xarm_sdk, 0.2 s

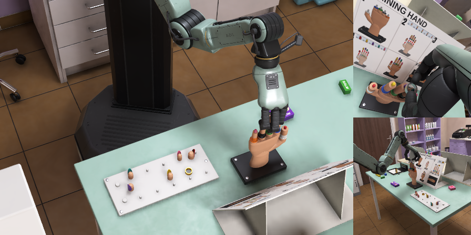R 511 498 260, -14 -5 -99, 93 32 -15, 31, tips 22 37 129, 24 74 131, 6 101 139, -15 91 131. Base. Camera 1562 367 1562, -60 -8 -79, -14 99 1
arm.set_servo_cartesian([510.9, 498.4, 260.1, -171.3, 0.3, 109.1])
arm.set_gripper_position(232)
arm.move_thumb(22.3, 37.2, 128.6)
arm.move_index(24.0, 74.4, 130.6)
arm.move_middle(5.6, 101.0, 139.3)
arm.move_ring(-15.3, 91.0, 131.4)
base.move(0.0, 0.0, 0.0)

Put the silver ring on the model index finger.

arm.set_servo_cartesian([504.3, 520.9, 256.9, -171.1, -0.4, 109.6])
arm.set_gripper_position(121)
arm.move_thumb(23.2, 40.8, 126.8)
arm.move_index(25.0, 68.3, 127.8)
arm.move_middle(5.7, 101.2, 139.4)
arm.move_ring(-15.3, 91.1, 131.4)
